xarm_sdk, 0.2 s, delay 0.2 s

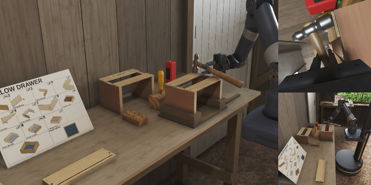R 470 -33 209, 31 95 -5, 0 -6 -100, 26. Base. Camera -400 1343 714, 65 -67 -36, -73 -68 -3
arm.set_servo_cartesian([469.7, -32.5, 209.2, -93.0, -1.1, -18.1])
arm.set_gripper_position(197)
base.move(0.0, 0.0, 0.0)

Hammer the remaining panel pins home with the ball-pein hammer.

arm.set_servo_cartesian([462.6, -47.5, 290.3, -80.6, 0.0, -18.4])
arm.set_gripper_position(2)
